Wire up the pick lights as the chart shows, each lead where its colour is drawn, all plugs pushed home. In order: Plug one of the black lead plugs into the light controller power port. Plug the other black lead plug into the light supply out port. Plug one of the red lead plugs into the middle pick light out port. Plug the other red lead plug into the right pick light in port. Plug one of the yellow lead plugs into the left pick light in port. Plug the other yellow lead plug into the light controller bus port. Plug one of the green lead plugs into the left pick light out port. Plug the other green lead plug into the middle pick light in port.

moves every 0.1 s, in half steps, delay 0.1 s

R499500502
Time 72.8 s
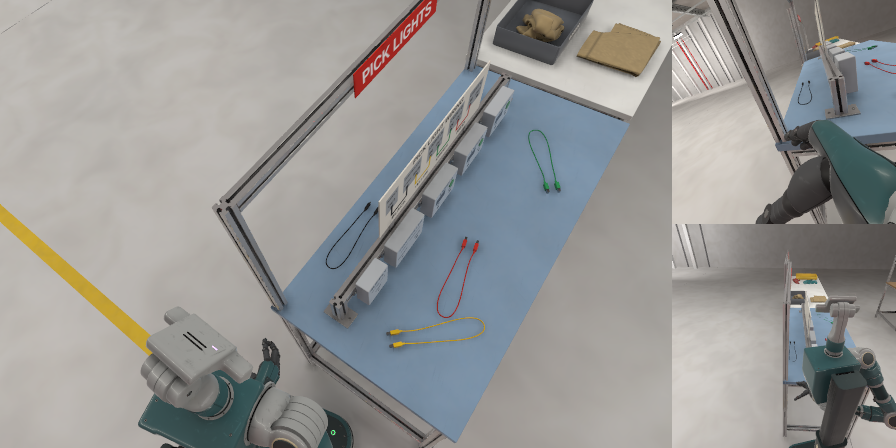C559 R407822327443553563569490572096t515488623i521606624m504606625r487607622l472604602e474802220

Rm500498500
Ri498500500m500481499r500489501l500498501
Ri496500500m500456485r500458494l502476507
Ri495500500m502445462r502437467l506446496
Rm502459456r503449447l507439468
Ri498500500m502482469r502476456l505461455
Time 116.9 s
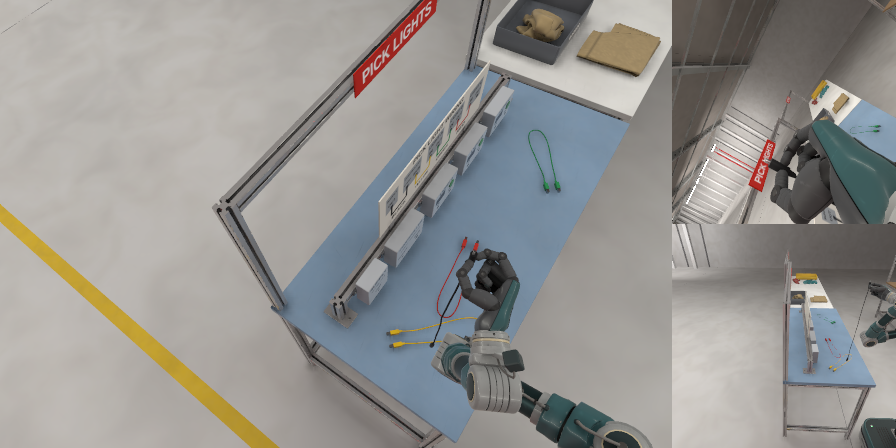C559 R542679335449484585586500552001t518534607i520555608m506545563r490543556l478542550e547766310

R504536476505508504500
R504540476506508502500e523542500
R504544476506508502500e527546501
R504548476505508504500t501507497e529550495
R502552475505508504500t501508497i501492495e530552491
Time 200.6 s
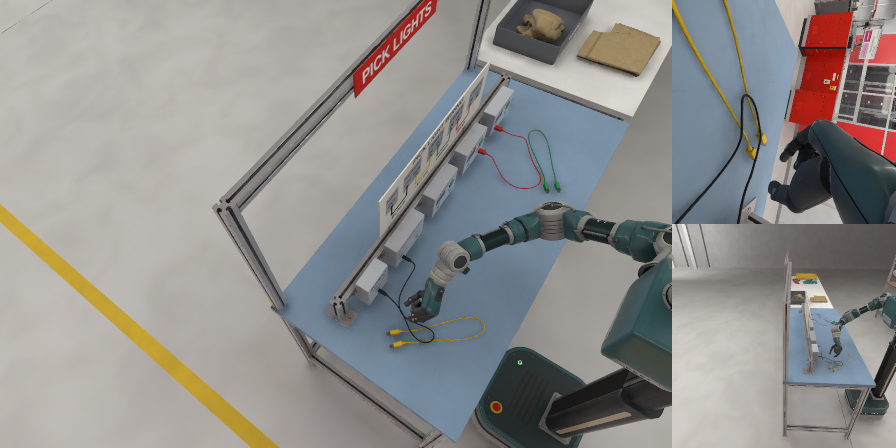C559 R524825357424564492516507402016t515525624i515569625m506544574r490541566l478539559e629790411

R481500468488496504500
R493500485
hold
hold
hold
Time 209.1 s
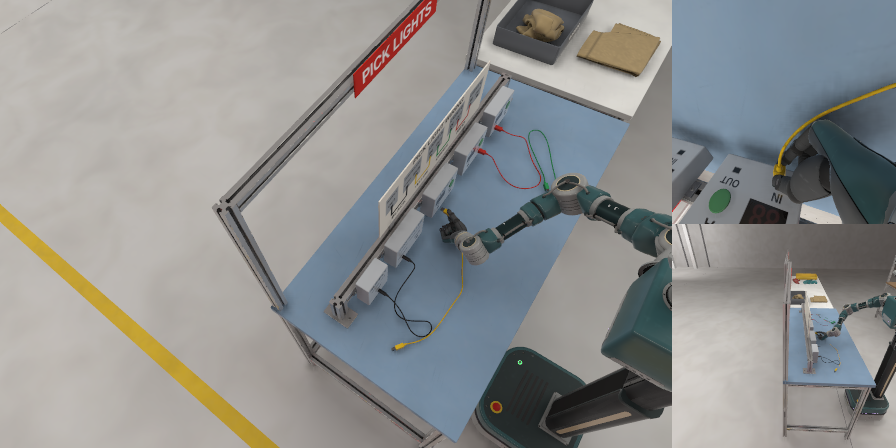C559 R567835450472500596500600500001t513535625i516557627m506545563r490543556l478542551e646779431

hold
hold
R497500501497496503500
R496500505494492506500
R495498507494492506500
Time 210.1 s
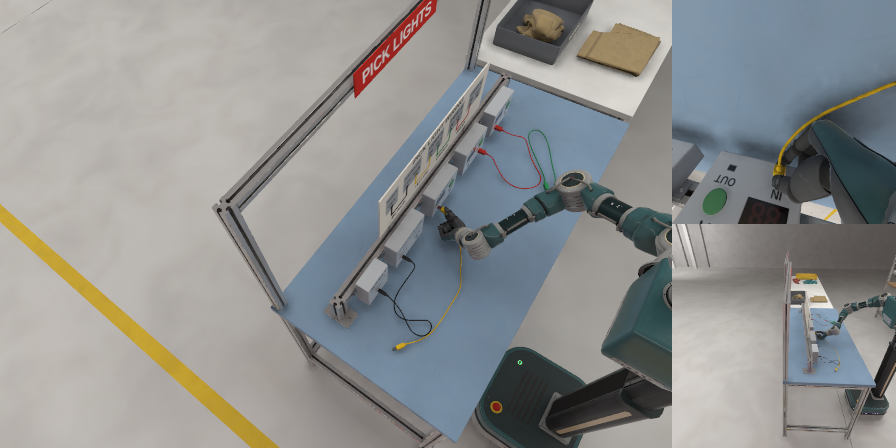C559 R565835452466503594495600495001t513535625i516557627m506545563r490543556l478542551e648777433

R493498502499500497500
R492496504
R490496505t502515496i503484495
R490496505498500499500t502517495i503483494
Rt502519494i503480493
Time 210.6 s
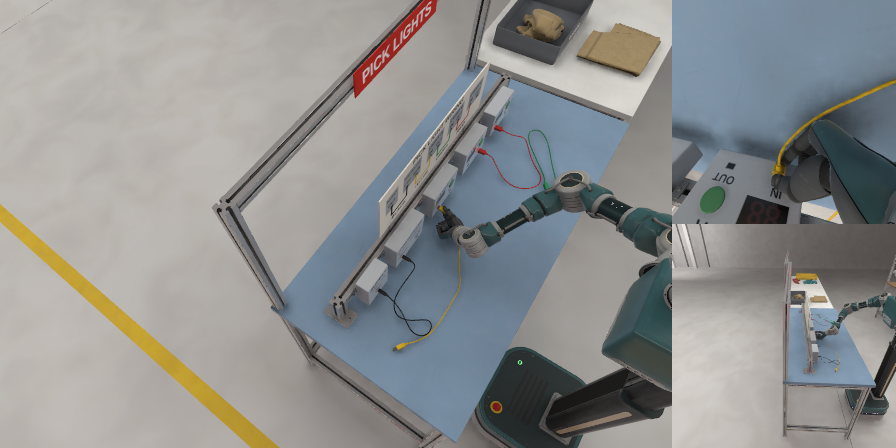C559 R563835453467505594497600494001t515535625i516557627m506545563r490543556l478542551e647777432

Rt502521493i503478492
Rt502523492i504477491
Rt503524491i505476490
hold
Rt503527489i505472487
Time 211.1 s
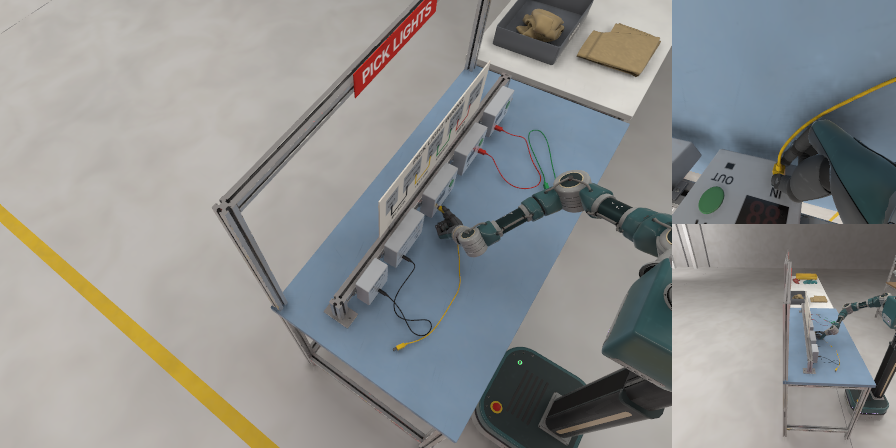C559 R563835453467505594497600493001t514535625i516557627m506545563r490543556l478542551e647777432

R492496504t504534484i507465482
R490496505t504535483i507465481
R489496507500498500500i507464481
R486494510t504535483
R485492512499500497500
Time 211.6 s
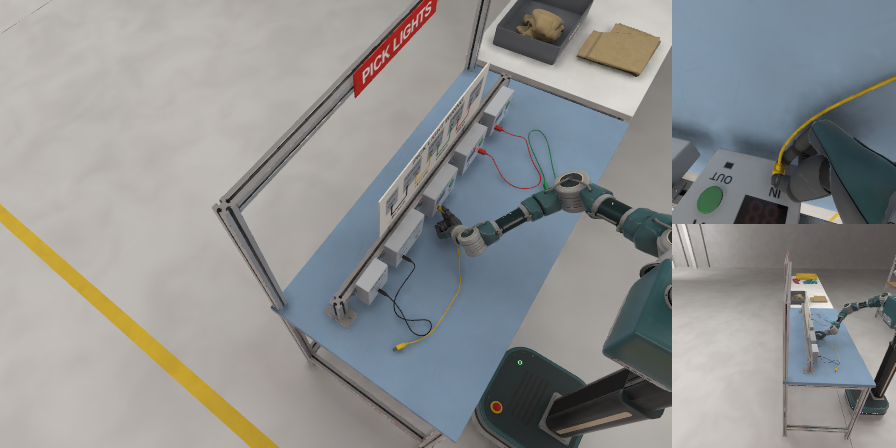C559 R562835453466506594498600493000t515536625i516557627m506545563r490543556l478542551e646777432

R483492511499500497500
R484492509499500497500
R483492511
R483492511500498500500
hold
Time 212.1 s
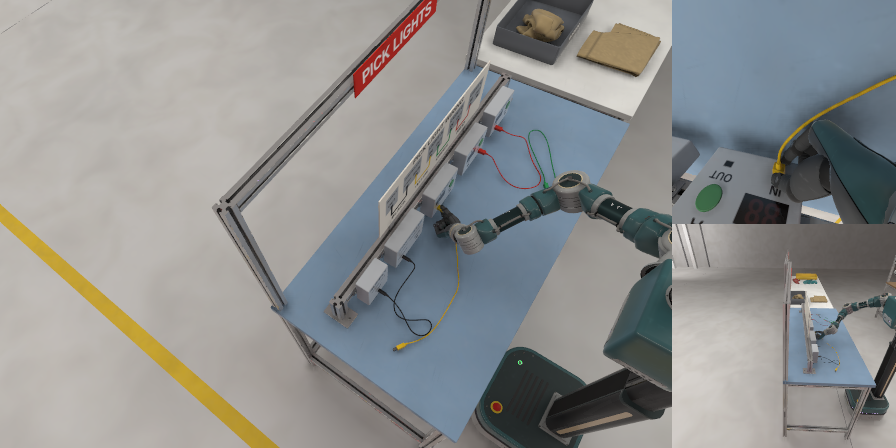C559 R562835454467509594501600491000t516536625i516557627m506545563r490543556l478542551e645776432

hold
R491494507503498503500
R497494503
R500496500502500505500
R503496497504500506500t503527489i505471487
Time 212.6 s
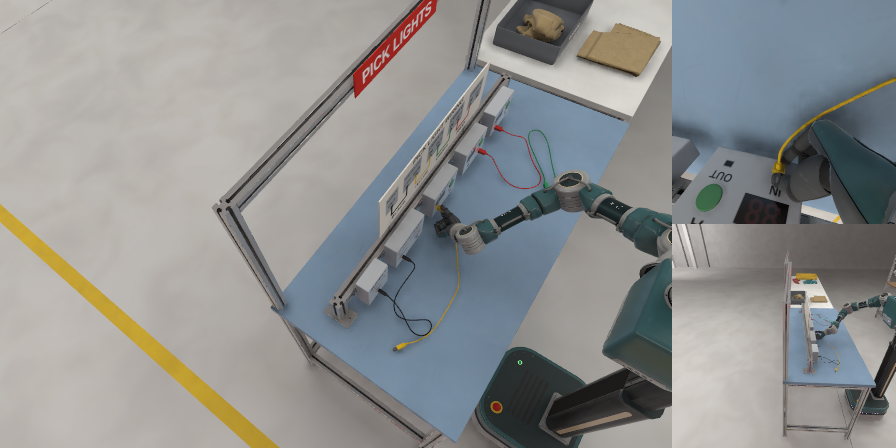C559 R562835454467507594499600492000t515536625i516557627m506545563r490543556l478542551e646776432

R503496497t501510497i501490497
R501496496t501500500i500501500
Rt501499500i500501500
Rt500498500i500501500
Rt500498500i500501500
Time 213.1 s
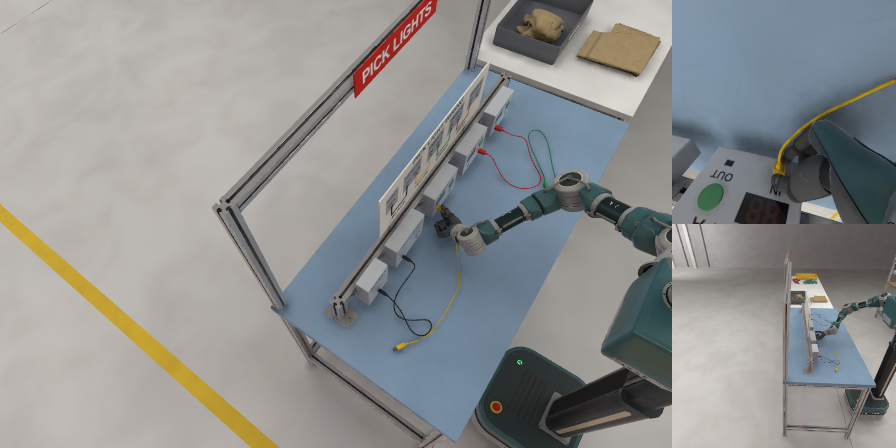C559 R562835454466505594497600493003t515535625i516561627m506545563r490543556l478542551e647777432

Rt500495500i499505499m500500502r500499501l500499501
Rt500491499i499509497r500499502
Rt500491499i499510497m500499507r500498506l501498505
Rt500495500i500505499m500499504r500499505l501499504
Rt500498500m500499507l501499506
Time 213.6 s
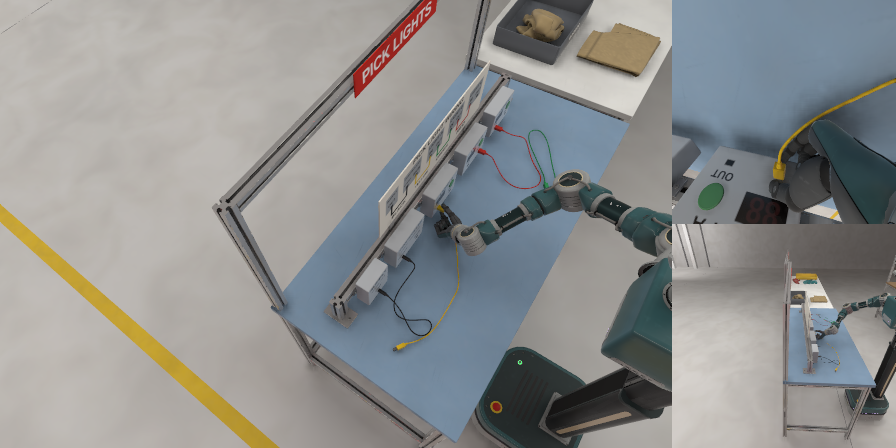C559 R562834454466505594497600493017t515525624i515571625m507544568r490541561l478540555e647777432

Ri500498501m500500505r500500502
R502500494m500500505r500500502l500499504
R507500481r500500502l500500502
R512498464r500500502l500500501
R519496452r500500502
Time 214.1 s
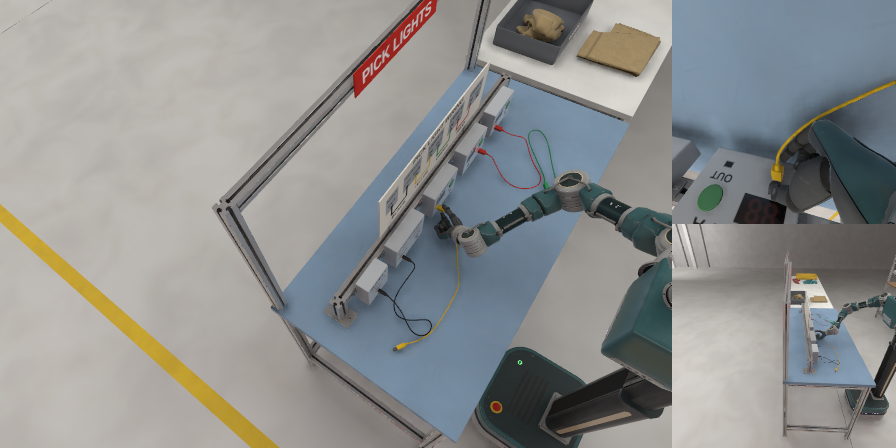C559 R563835450466505594497600493016t515525624i515569626m507544574r490541564l478539559e647777432

R523490445
R532470445r500500502
R536448451
R531428458e511474517
R521418463497502501500
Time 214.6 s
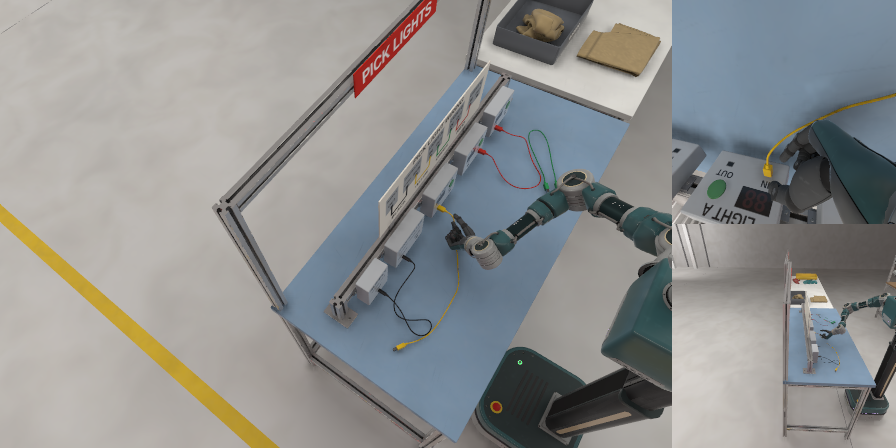C559 R571825438466506594497600493016t515525624i515569626m507544574r490541566l478539559e651776434

R509422461489502507500
R503432461483502511500
R501442456480502516500
R500450451474502519500
R499454449473502518500
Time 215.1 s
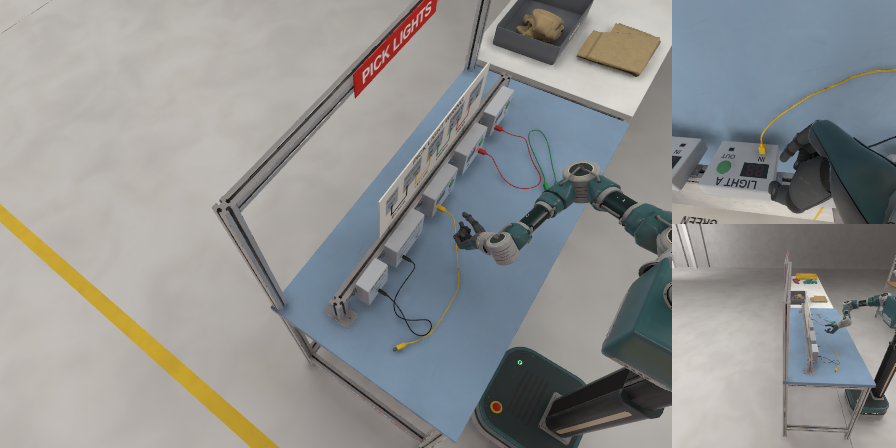C559 R573809428466516593488597479016t515525624i515569626m507544574r490541566l478539559e652772437

R499456449474502519500
R499460453474502519500
R501466460474502519500
R502476471480500514500
R502486482488500511500
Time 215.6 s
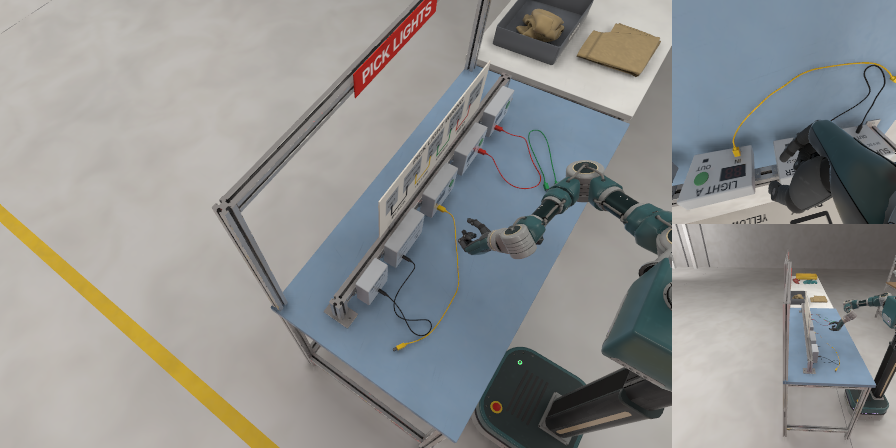C559 R573799416463533587471585456016t515525624i515569626m507544574r490541566l478539559e654771437

R499492489494500504500
hold
hold
R501500498
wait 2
R501500498
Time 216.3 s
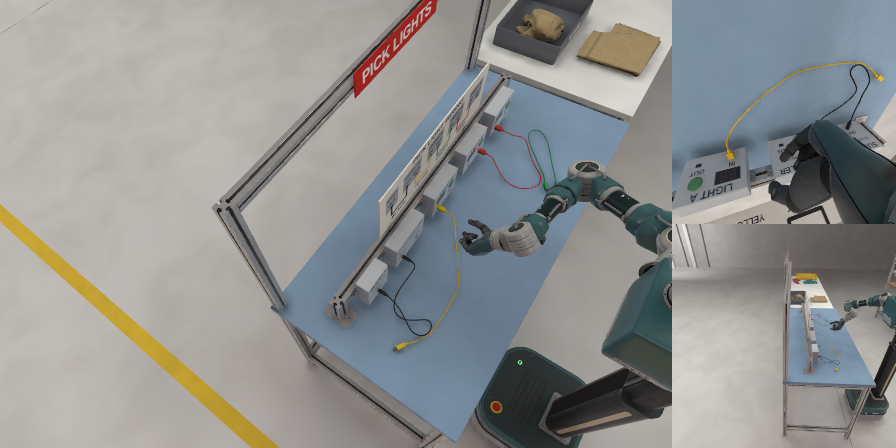C559 R573798415462534586469583453016t515525624i515569626m507544574r490541566l478539559e654771437

R503502499
hold
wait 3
R499500496499502502500
R498504493496506505500
R496506488493510508500e496504499
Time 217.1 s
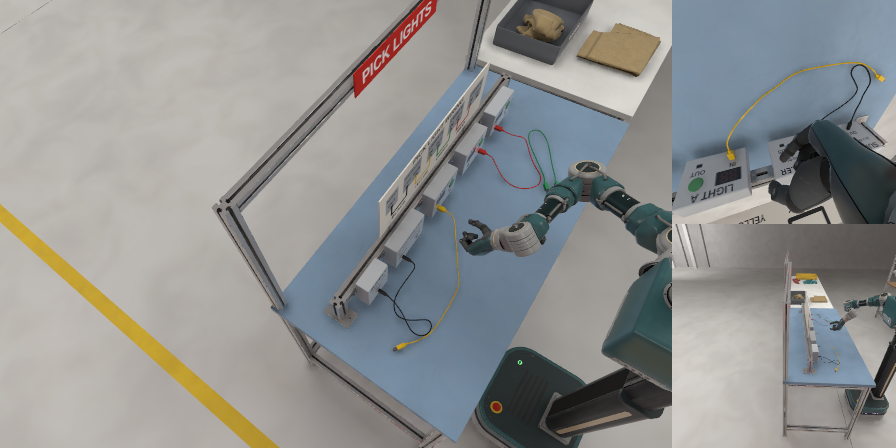C559 R573799415463535586468582453016t515525624i515569626m507544574r490541566l478539559e654772437

R494510485490516511500e495508496
R493512483487520514500e494512494
R493516478483522518500e495516490
R490520475480526521500e495518490
R489522471477530524500e493522485
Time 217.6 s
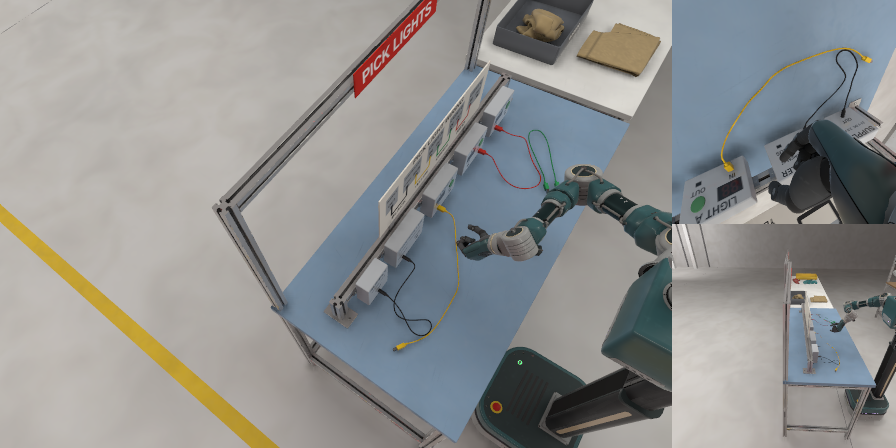C559 R571803411473542587450571451016t515525624i515569626m507544574r490541566l478539559e652775435

R486524468474534525500e491526482
R485526463471536528500e492528480
R483528458469538529500e490528480
R482528456464542530500e491530478
R480528453461544533500e492532474
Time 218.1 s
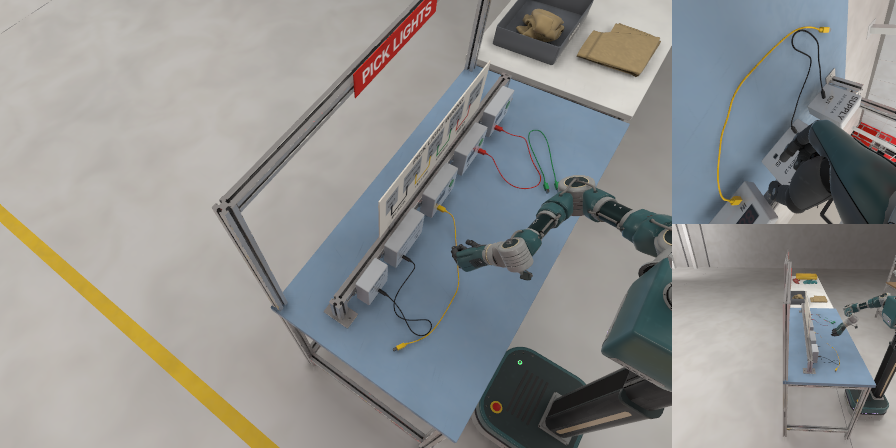C559 R568809403487557581423546456016t515525624i515569626m507544574r490541566l478539559e649781430

R480528449460546535500e493534472
R479528444458546534500e491536470
R475526443456546536500e493536466
R473524442453546537500e495534466
R474520440452548536500e495532465
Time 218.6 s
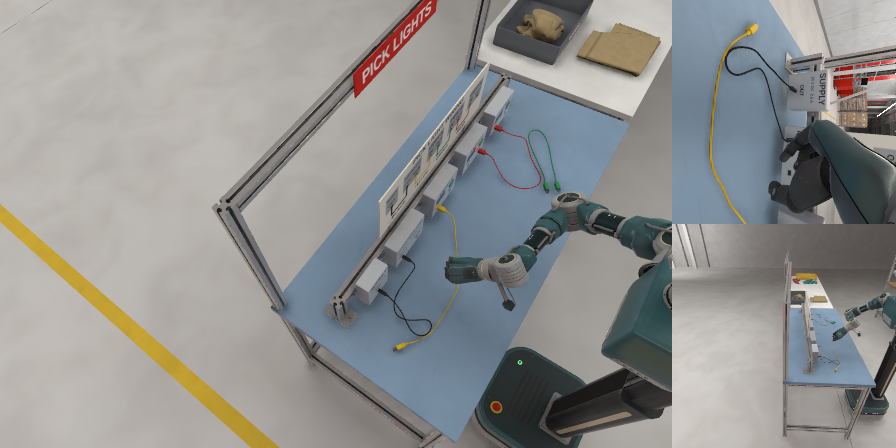C559 R562819387496585553401502488016t515525624i515569626m507544574r490541566l478539559e646792420

R474518440450548534500e494534462
R473514442450546534500e497532461
R473512444452544534500e499532461
R474508447453544532500e499528461
R478504448452542530500e499528461
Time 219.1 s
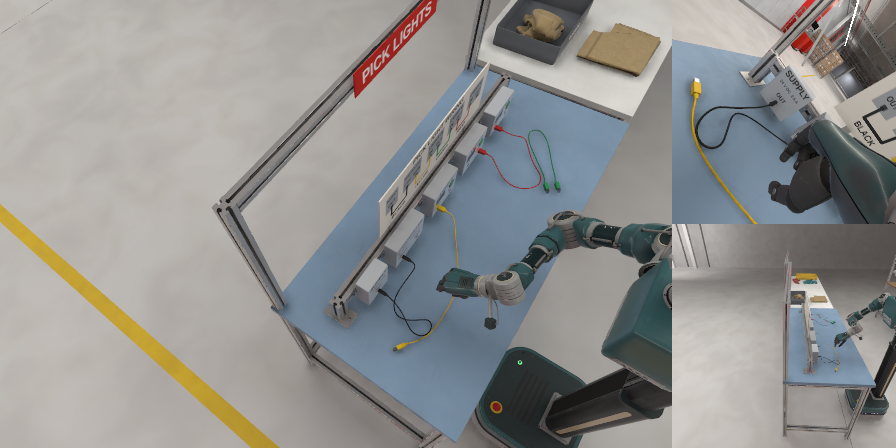C559 R554823371482597514409478536016t515525624i515569626m507544574r490541566l478539559e645801410

R478502452453540530500e500526464
R480500455456538529500e500524464
R482498460457534525500e500520464
R483496462461532522500e501518466
R486496468463528521500e500516470
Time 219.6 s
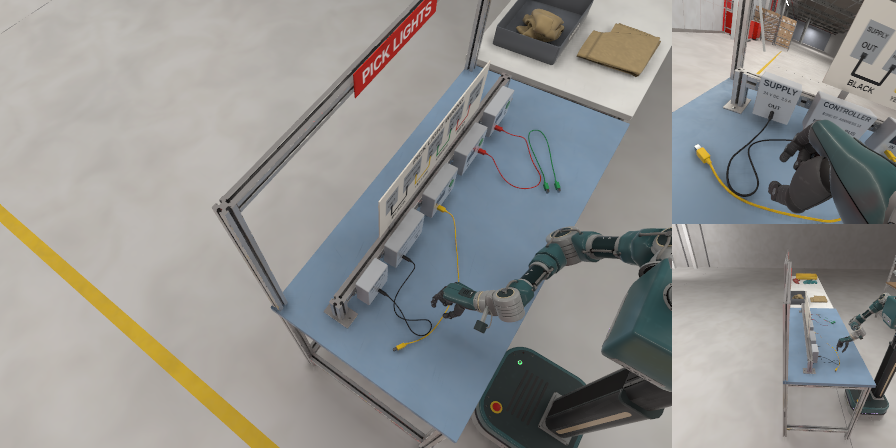C559 R548823359458589485435481573016t515525624i515569626m507544574r490541566l478539559e645807400

R489496471468526521500e501514473
R491496476471522517500e502512475
R493496478476518515500e501510479
R493496483481516512500e500508483
R496496486484512509500e499506485
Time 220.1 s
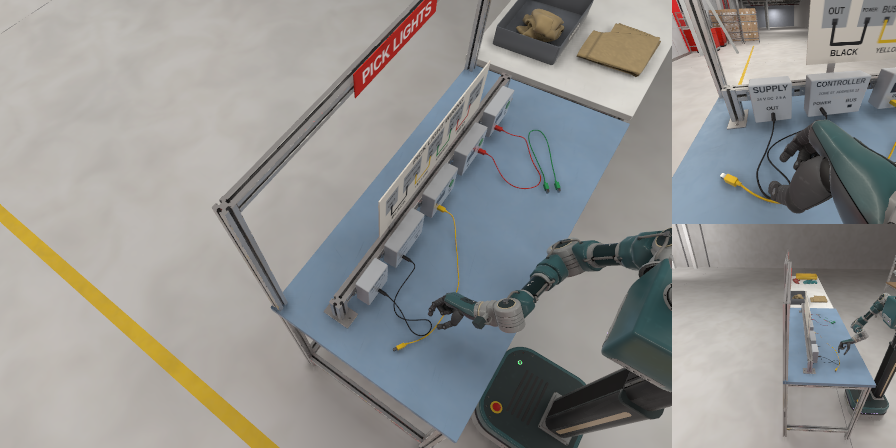C559 R544821352440575473454495589016t515525624i515569626m507544574r490541566l478539559e645810394

R498498489490508505500e499504489
R498498493495504502500
R499498497497502501500
hold
hold
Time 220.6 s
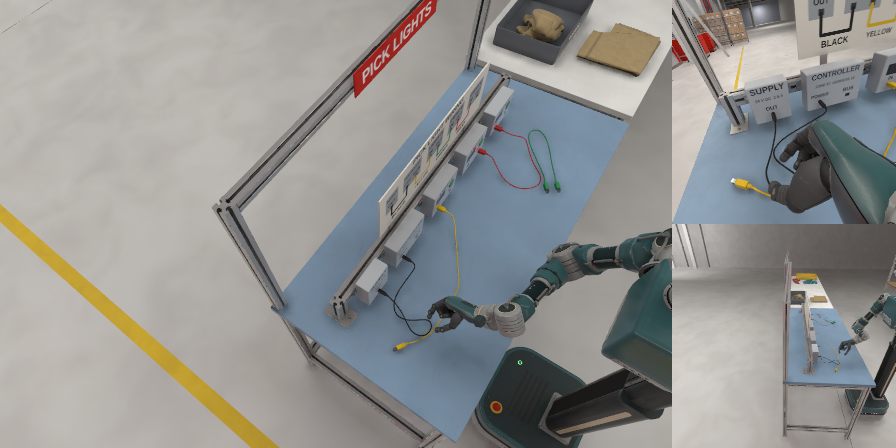C559 R543820350435571471459500591016t515525624i515569626m507544574r490541566l478539559e645811392

hold
R488510492t500501500i500499500
R474520485
R457532477
R447540471499498502500e467496472
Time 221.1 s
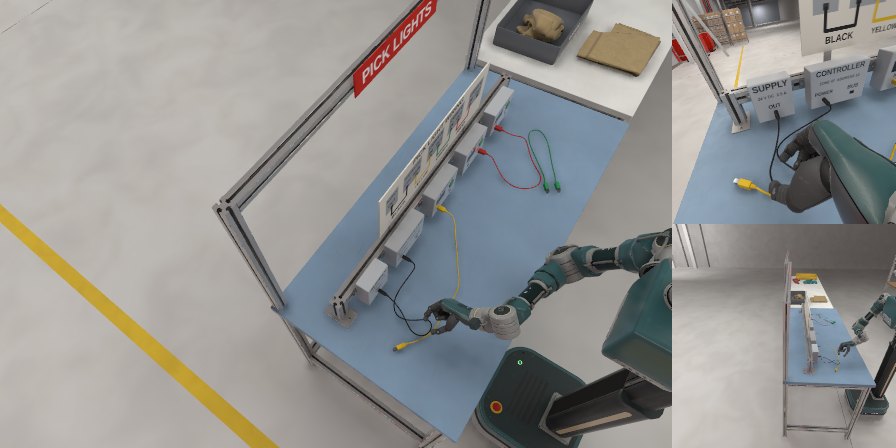C559 R538824348436571471459500591015t515526624i515568626m507544574r490541566l478539559e642811389

R443544470e462492468
R442544472501500503500e461490467
R446548473e453480477
R452552475499500502500e448472491
R469548485e459474503
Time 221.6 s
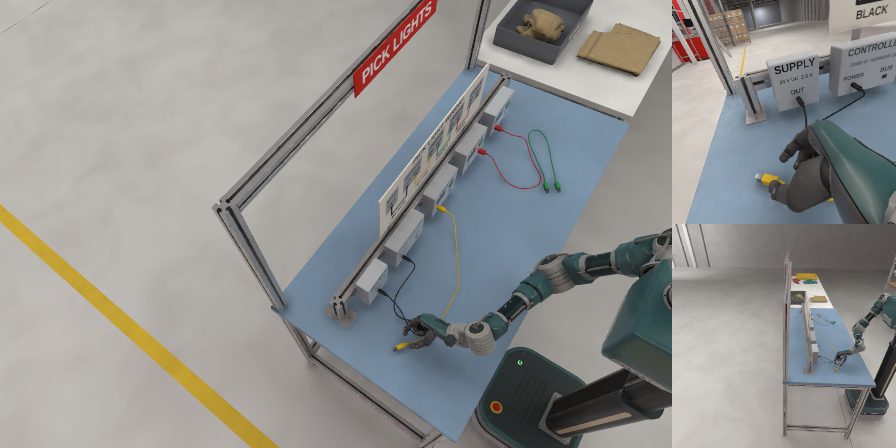C559 R523838340435570470458500591015t515526624i515568626m507544574r490541566l478539559e631807382

R487540495e474482508
R498528499e484486509
R503518499e489490507
R503512499e492492506
R503508499e492492506
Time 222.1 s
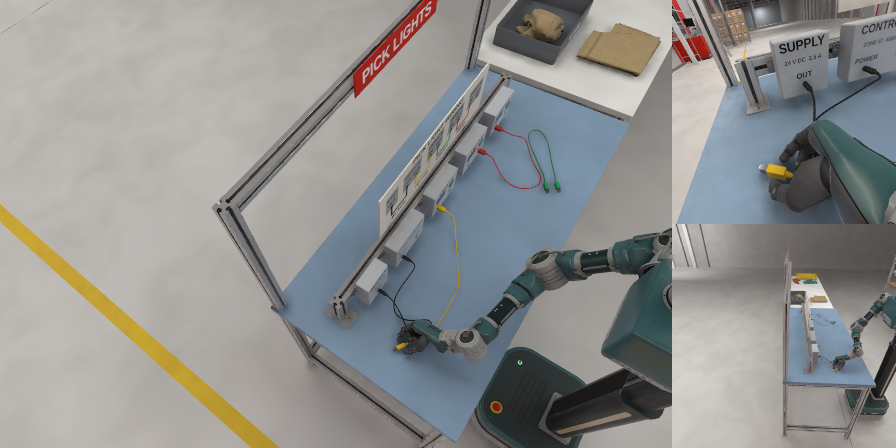C559 R521845340435569470458500591015t515526624i515568626m507544574r490541566l478539559e626803384

Re494494504
R502504501
hold
R501502498
Rt499502500i500496500
Rt499504500i500494500
Ri500494500
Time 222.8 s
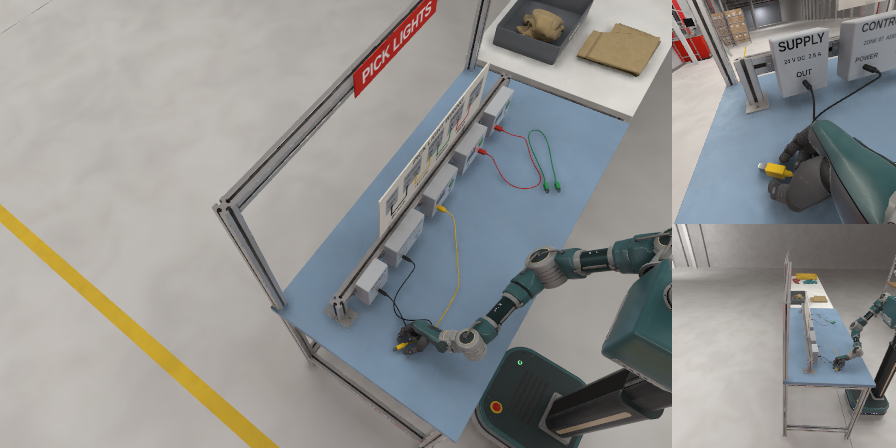C559 R521845340435569470458500591014t516526624i515568626m507544574r490541566l478539559e626803385

Rt499505500i500493500
Rt499504500i500493500
Rt499504500i501493500
Rt499505500i501492499
Rt499501500
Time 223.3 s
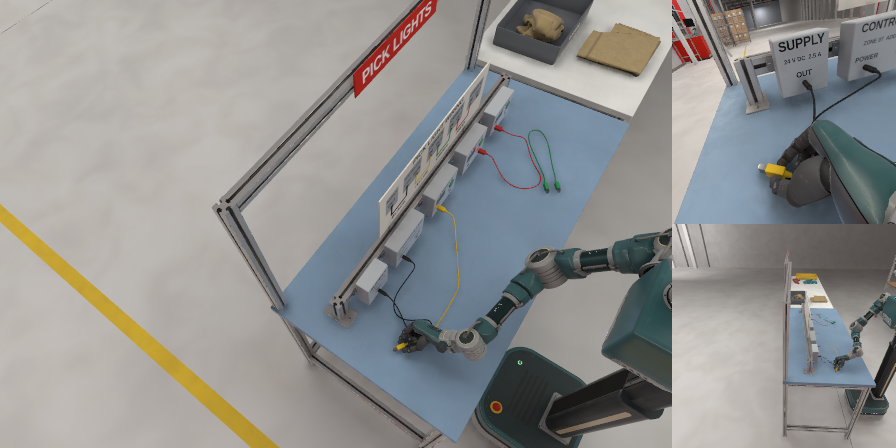C559 R521845340435569470458500591004t516532625i516558626m507544574r490541566l478539559e626803385

Rt500508498i502489497m500500499r500500499
Rt500516494i503482493m500500497r500500497l501500497
R501500498t501522492i504477490
R503492497m500500497r500500497
R506480494m500500497r500500497l501500498
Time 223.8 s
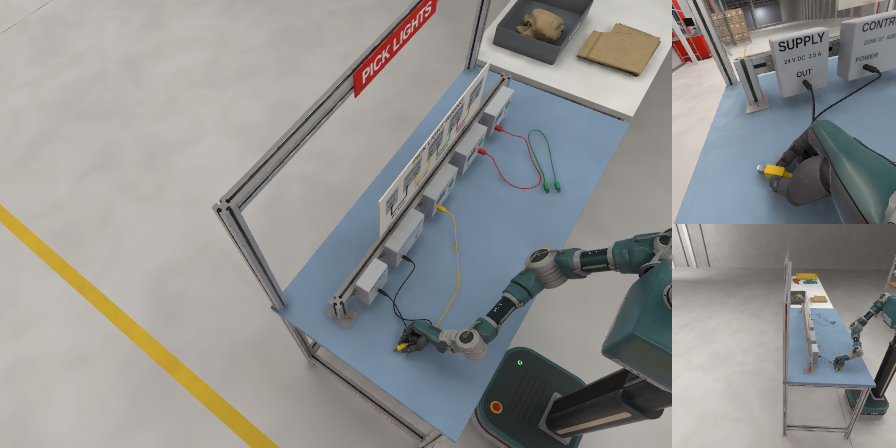C559 R521845340435570470458500591001t516533624i516555626m507544571r490541564l479539557e626803385

R520460484t501515495i503484494m500500497r500500497l501501498
R532440475t500510497i501489496m500500497r500500497l500500498e500496513
R539426473497502501500t501511497i501488496m500500497r500500497l500500498e487480525
R538422477493504502500t501513496i501486494m500500497l500500498e488482523
R528430497482508502500t502516496i503484494m500500497r500501497l500501498e508500513
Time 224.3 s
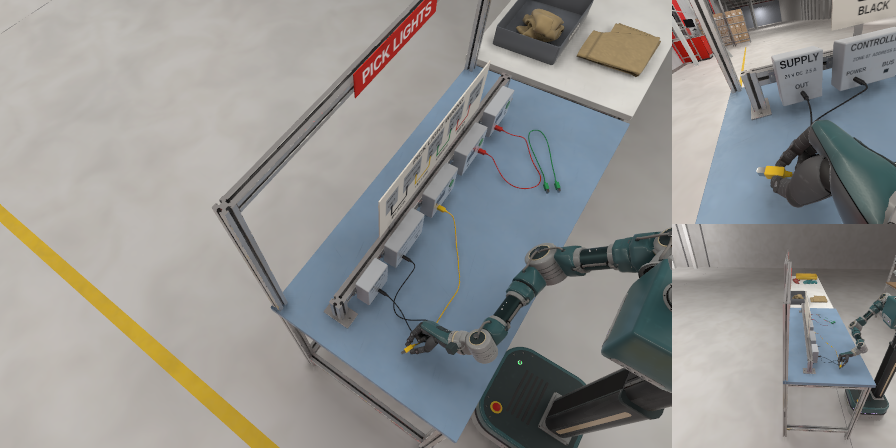C559 R528831335434569470459501591002t515532624i516555626m507544567r490540560l479540554e625800389

R519442519472514501500t502518495i503482493m500500497l500501498
R514458545468516502500t502520494i502480492m500501498
R513470560467516503500t501513496i500485495m500501498r500501498l500501499
R514474568465518505500t502510497i498488495l500501499e543508542
R518474572465518505500t505509497r499501499e544506543
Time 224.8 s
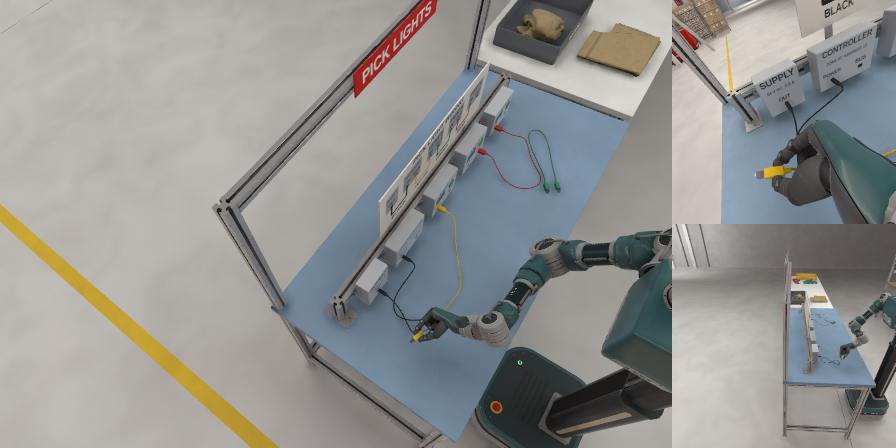C559 R532819343429560462469522593001t513534624i521555627m507545563r490541557l478541551e631803394

R518478572466518505500i501489496r499501499e546506539
R516484571467516503500t504512497
R516494571465516503500
R516502571465518503500
R516506569465518503500t501512497i502488496
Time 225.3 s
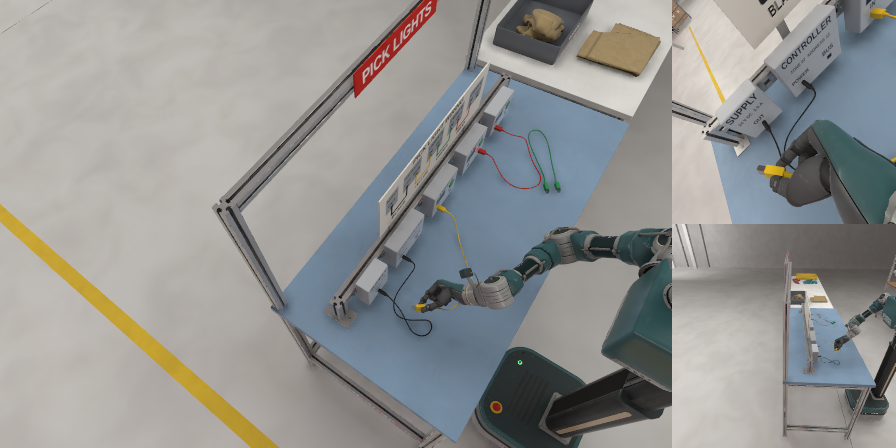C559 R536814363421544457483551584003t516532625i516555626m507545563r490543556l478542551e644805404

R516506569466518505500t501511497
R516506569466518505500e553520495
R516506569465516503500e549520487
R516510569465516503500t501512497e543510498
R516512571467518503500t501511497e540500512
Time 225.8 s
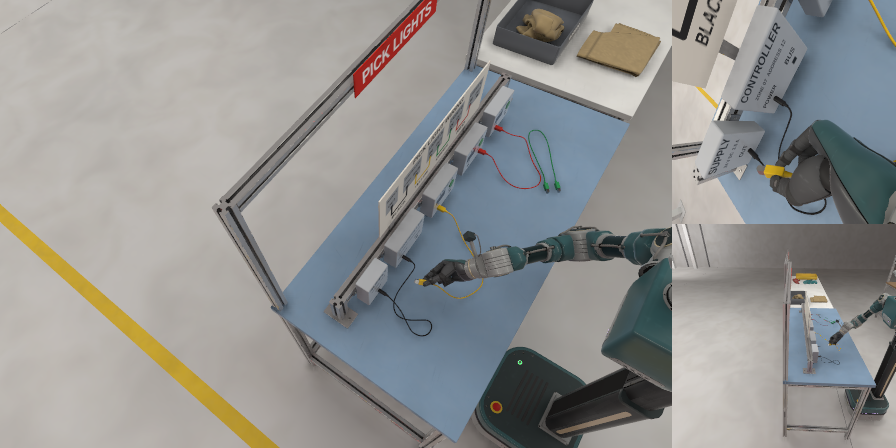C559 R540815384412526460494577563002t516533625i517556626m507545562r490543556l478542551e661809405

R516522569467518503500t501513496i501486495
R516530569465518503500t501511497i501488496
R514536568465518503500t501513496i502486495
R514540568467516503500t501512497i502487496
R516542569467516503500t501513496i502485495e528496512
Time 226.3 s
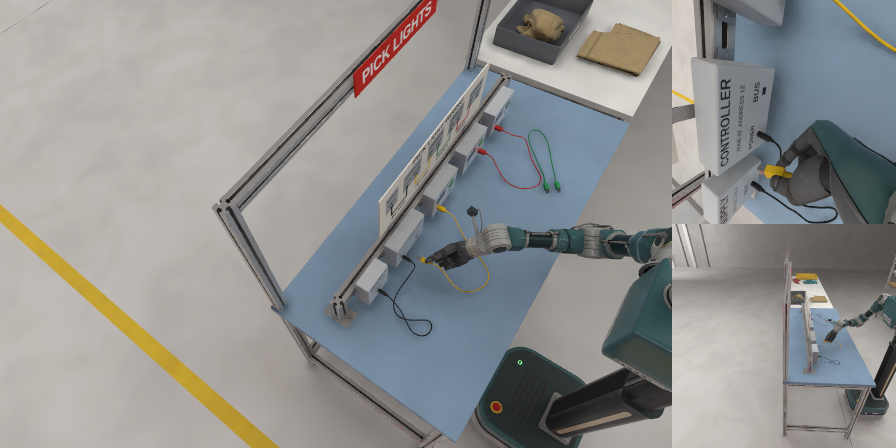C559 R543821402406513467500592539002t516533625i516556626m507545562r490543556l478542551e668809407

R517540567465518505500t501510497i502488496r500501500e523494512
R513538560465518503500t501511497
R512538551470516502500t501512496
R509530535476512502500t501512497i501489496
R506518519484508503500t501511497
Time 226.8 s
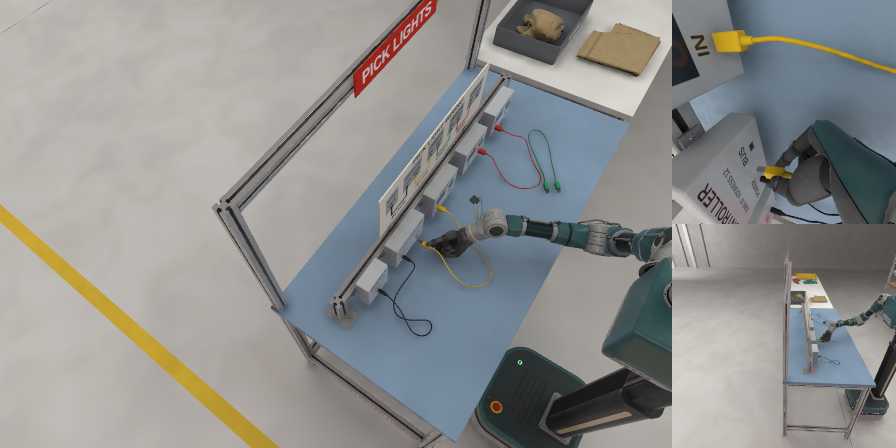C559 R547832420402502480501600508003t515532625i517555626m507545562r490543556l478542551e673809408

R502506507491504501500
R500500500498502499500
hold
R501500496
R501500498500500500500
